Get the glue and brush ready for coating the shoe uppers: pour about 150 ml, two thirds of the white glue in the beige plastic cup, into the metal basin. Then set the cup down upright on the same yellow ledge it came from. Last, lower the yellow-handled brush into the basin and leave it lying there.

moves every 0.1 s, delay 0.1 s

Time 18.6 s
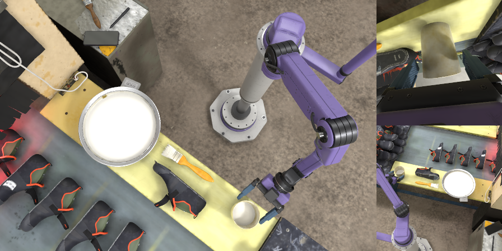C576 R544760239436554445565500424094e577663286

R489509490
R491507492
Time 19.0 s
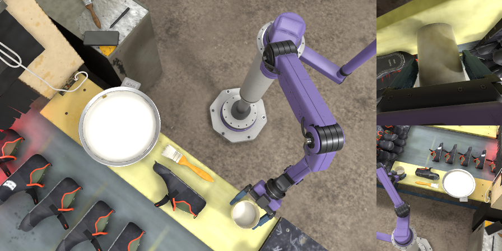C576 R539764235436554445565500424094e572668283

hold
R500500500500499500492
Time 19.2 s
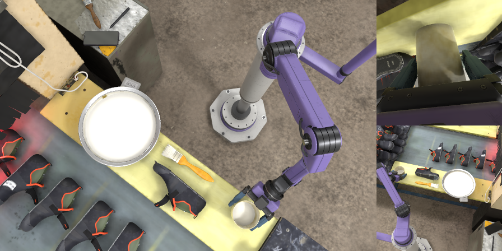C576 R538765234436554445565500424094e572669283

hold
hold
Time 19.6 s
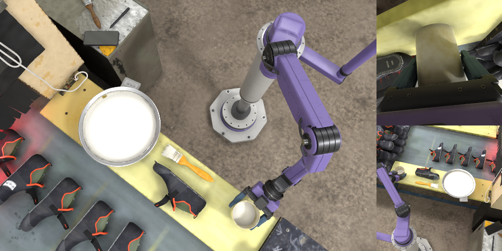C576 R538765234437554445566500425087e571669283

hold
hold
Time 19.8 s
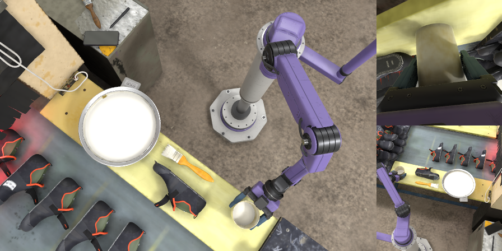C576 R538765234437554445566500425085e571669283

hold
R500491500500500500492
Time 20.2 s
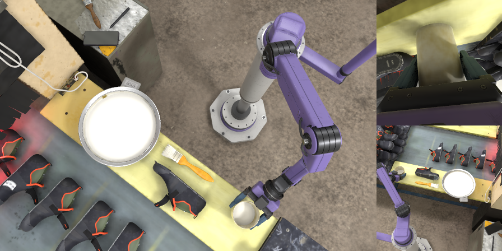C576 R538764234437554445566500425084e571667283

R499461501500502500500
R494455505500508500500
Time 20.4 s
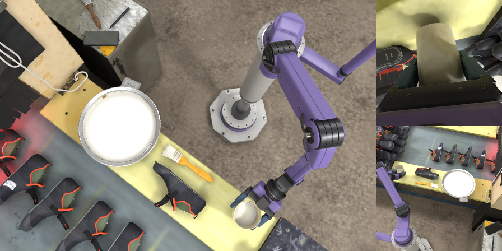C576 R538757234437554445566500425084e571662286

R488452510499513500500
R478457518499515501500
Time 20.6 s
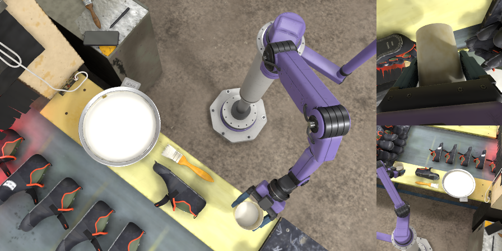C576 R537747235434555448562500421084e570654291

R468467526500516501500
R461480532500516501500
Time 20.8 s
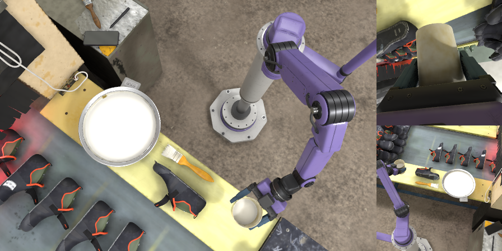C576 R532737239429555456553500415084e569647296

R457491535500516500500
R456497536500517500500
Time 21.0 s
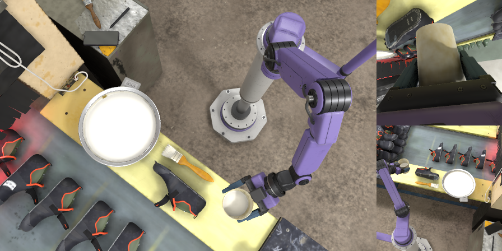C576 R524733246424555465542500409084e565643300

R456500537500516500500
R457501537500516501500
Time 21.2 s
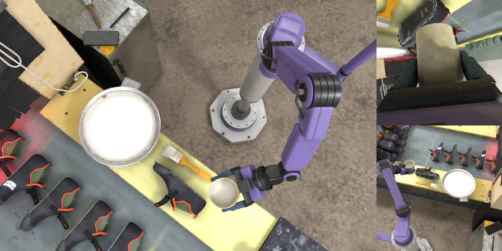C576 R514732254420555475530500404084e560642302

R457501537500516501500
R458501536500516500500
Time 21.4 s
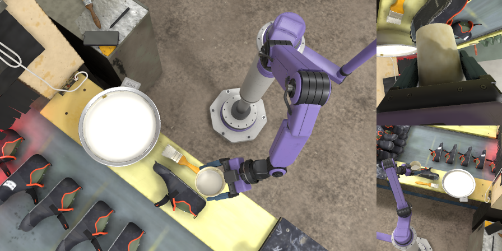C576 R504732262418555485518500402084e554642303

R457501537500516500500
R459501537500516500500
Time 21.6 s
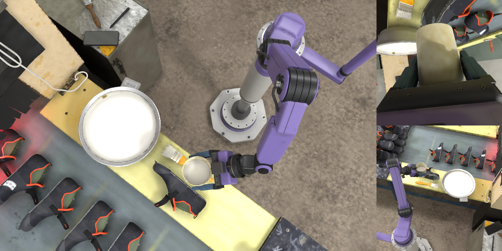C576 R495733271416555496505500400084e548642305

R459501537500516500500
R458501536500516500500
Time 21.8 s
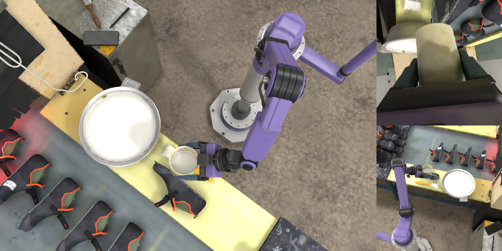C576 R486733279416555506493500400084e542642306

R459501536501515500500
R459501536505510499500
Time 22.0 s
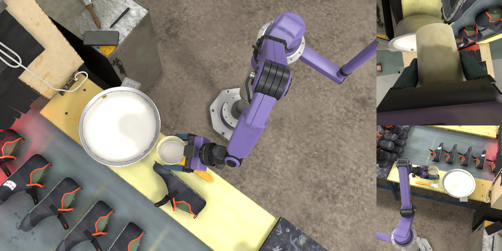C576 R476733287418555516480500402084e535643308

R459501536510505496500
R459500536513501495500
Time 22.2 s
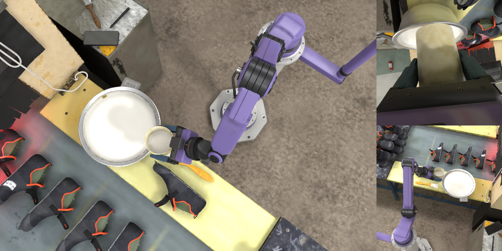C576 R467734295420555525472504404084e529644311

R460501535514499494500
R459501535514499493500
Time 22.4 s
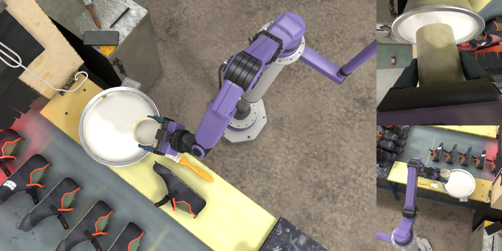C576 R458734304423555532471514405084e522645314

R460500534515499493500
R468500528515497494500
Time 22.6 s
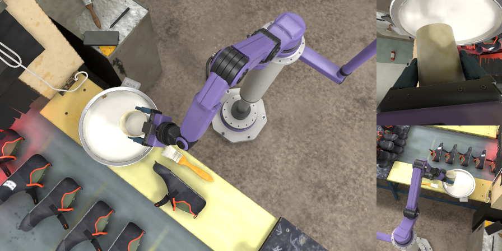C576 R448735312426556537473526407084e515646318

R476499521514495494500
R487499513514493493500
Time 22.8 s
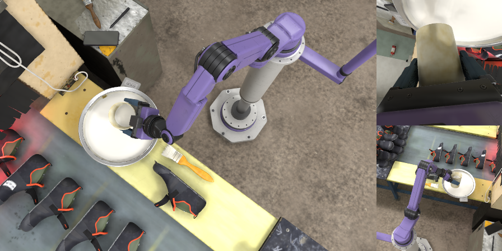C576 R441735318428555542477538411084e510648321

R495499506514491492500
R498499501513490492500
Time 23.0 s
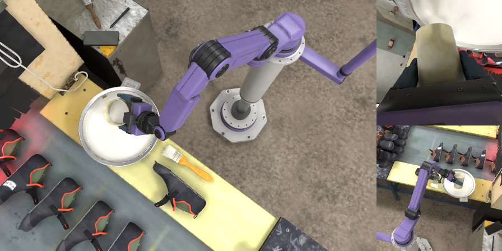C576 R437735322429555545483549414084e507649323

R498499502512490493500
R498500502511491494500
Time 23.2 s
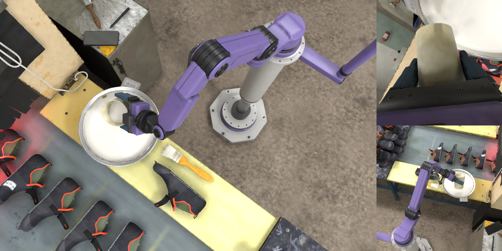C576 R437735322429555545494558419084e507649323

R499500501509493495500
R499500500505497497500
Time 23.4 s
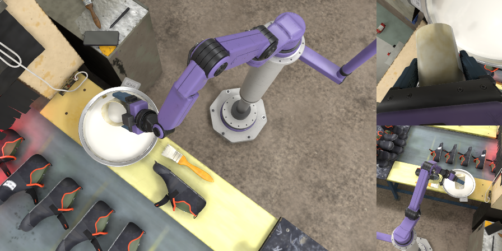C576 R436735323428554544502565424084e507649323

hold
hold
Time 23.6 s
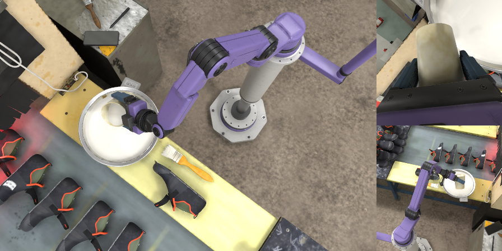C576 R436735323429554544506568427084e507649323

R501499500500500500500
R501499500501499499500
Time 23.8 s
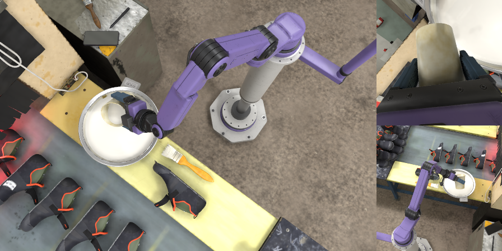C576 R436735323429554544506568427084e506649323

R499500500505496497500
R497501500509493495500
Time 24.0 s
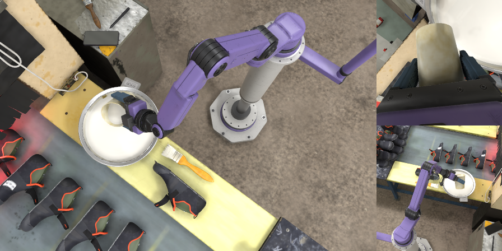C576 R436735323429555544507568427084e507649323

R497501500510493494500
R498501500510493494500
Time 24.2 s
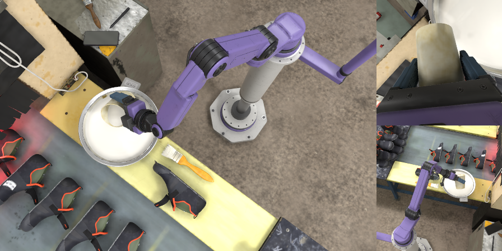C576 R435735323429554544514573433084e506649323

R498502500510493494500
R497502500509493495500
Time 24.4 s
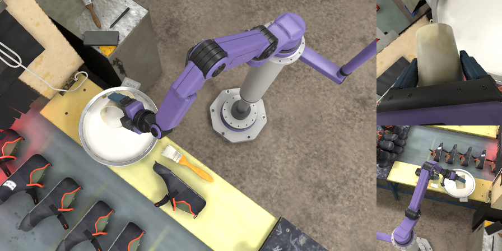C576 R435735323429555544521577439084e506650323

R497501500508494495500
R498500499507495496500
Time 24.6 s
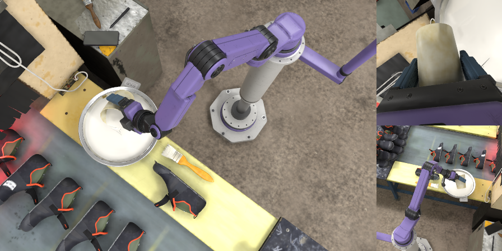C576 R434736323429554544527580446084e505650323

R499501499507495496500
R499501499507495496500
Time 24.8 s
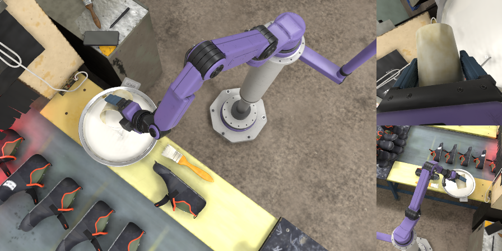C576 R434736323429554545532581452084e505651323

R498501499506495496500
R498501499505495497500
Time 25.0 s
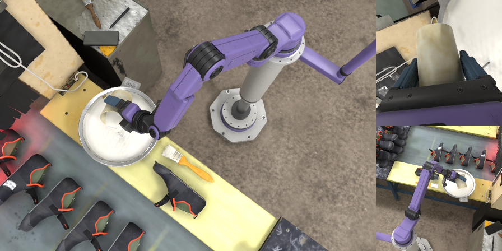C576 R434736322429554545537583458084e505651323

R498500499505496497500
R499500499505497497500
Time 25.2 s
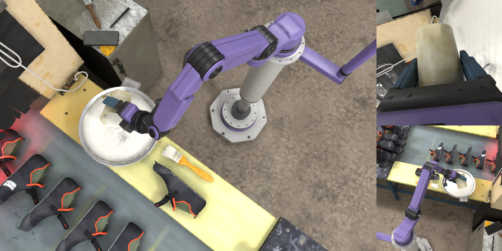C576 R433737322429554544541583463084e504651323

R499501499505497497500
R499501499504497498500
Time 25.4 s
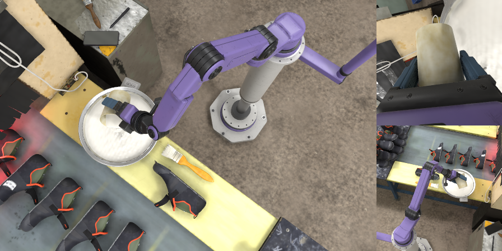C576 R433737322429555544544584467084e504651323

R499500499502498499500
R500499499502499499500
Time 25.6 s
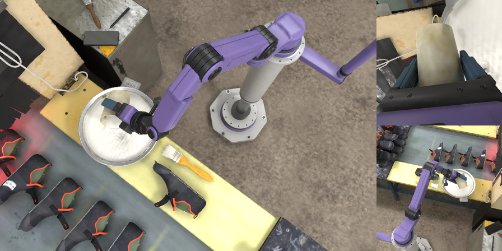C576 R432737322429554544546584471084e504652322

R500499500
R500500500
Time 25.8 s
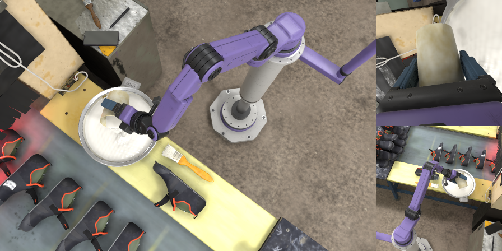C576 R432737321429554545547584472084e504652322

R500500500500499500500
hold
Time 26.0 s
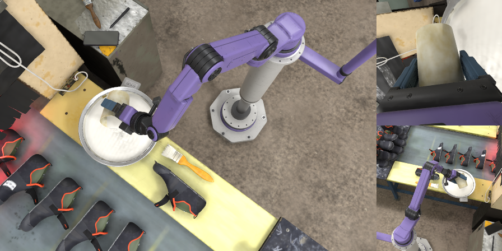C576 R432737321429554545547584472083e504652322

hold
R500500500
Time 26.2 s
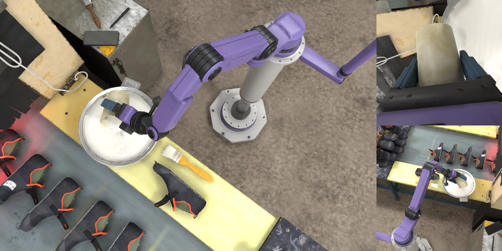C576 R432737321429554544547584473083e504652322

hold
hold
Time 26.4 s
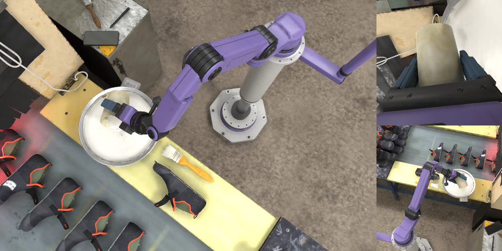C576 R432737321429554544547584473083e504652322

hold
R500500500501500500500
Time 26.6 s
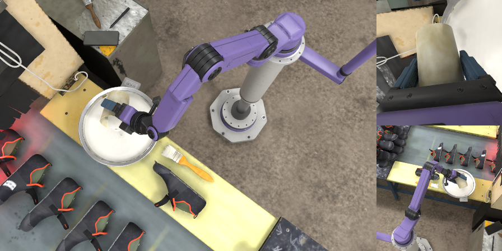C576 R432737321429554544547584473083e504652322

hold
hold
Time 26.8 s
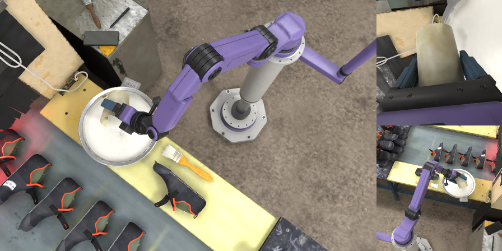C576 R432737321429554544547584473083e504652322

hold
hold
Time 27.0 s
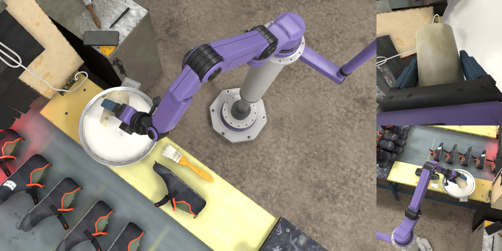C576 R432737321429554545547584474083e504652322

R500499500500500499500
R500499500500500500500
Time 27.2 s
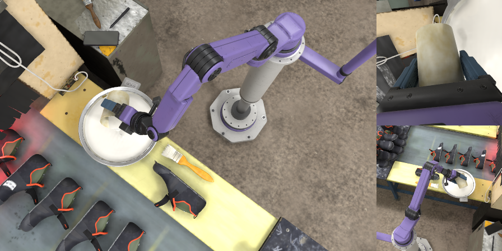C576 R432737321429554545547584474083e504652322

R501499501497502502500
R502500502493505504500
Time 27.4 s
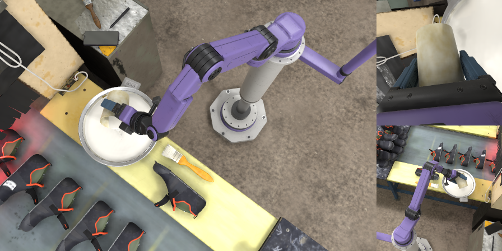C576 R432737321429554544547584473083e504652322

R503499502490507506500
R504498502489509507500
